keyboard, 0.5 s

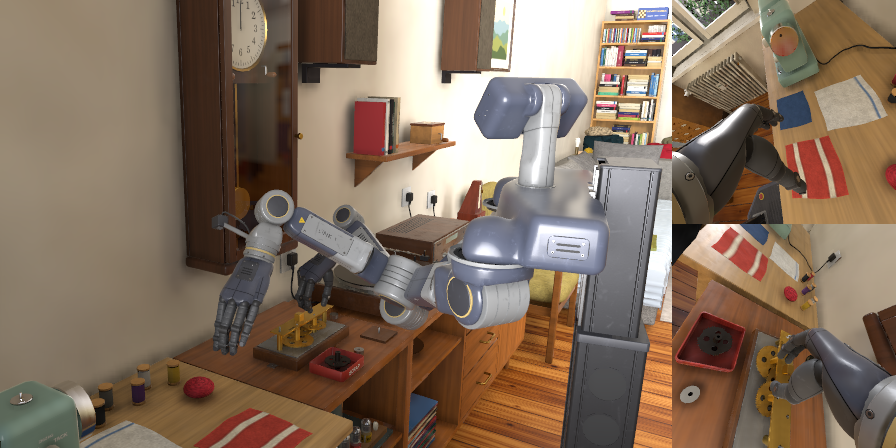R -42 576 1477, -3 100 7, -75 2 -66, 37, tips 15 21 124, 24 74 125, 6 73 125, -10 40 66, -21 39 60. L -179 461 1046, -7 99 14, 32 -11 94, 96, tips 15 12 123, 21 -106 124, 4 -106 125, -13 -107 122, -28 -104 102. Base. Camera 709, 0 24 97, 100 -2 0

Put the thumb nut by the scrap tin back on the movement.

R> d97 f21 s19 k1 e24 j10
